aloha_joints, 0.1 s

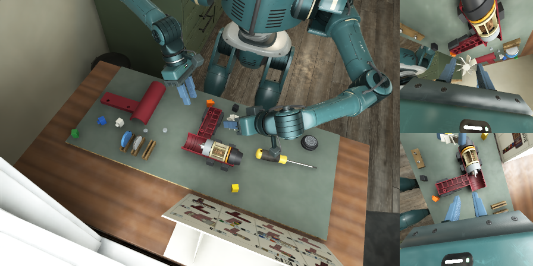R joints 112 45 -107 109 -74 59 -25, 471 -101 180, 19 39 -90, 98 -12 16, 28. L joints 80 32 -75 78 -59 82 -94, 488 52 152, -29 -63 -72, 72 -64 27, 47. Torso joints 345. Base. Camera 973 99 839, -51 -16 -85, -36 93 3
[1.394, 0.554, -1.310, 1.353, -1.030, 1.438, -1.639, 0.43, 1.951, 0.782, -1.859, 1.895, -1.293, 1.024, -0.432, 0.26, 0.345, 0.000, 0.000, 0.000]

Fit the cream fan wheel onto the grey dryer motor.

[1.389, 0.550, -1.306, 1.350, -1.021, 1.436, -1.639, 0.40, 1.904, 0.776, -1.807, 1.930, -1.344, 0.946, -0.686, 0.26, 0.345, 0.000, 0.000, 0.000]
